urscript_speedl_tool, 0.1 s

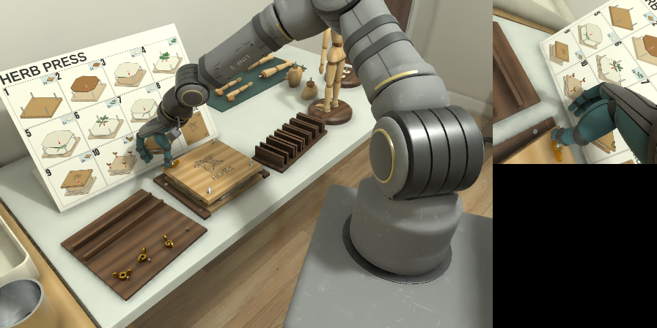R -212 527 704, 1 100 0, -94 1 34, 37, tips 19 11 105, 18 60 105, 4 61 105. Base. Camera 586, -2 61 79, 100 2 0

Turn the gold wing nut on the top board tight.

speedl(in_tool([0.051, -0.046, -0.082, 0.00, 0.00, 0.00]), a=5)
rq_move(171)
set_thumb([0.000, 0.011, 0.001])
set_index([0.000, 0.000, 0.000])
set_middle([0.000, 0.000, 0.000])
set_base([0.000, 0.000, 0.00])
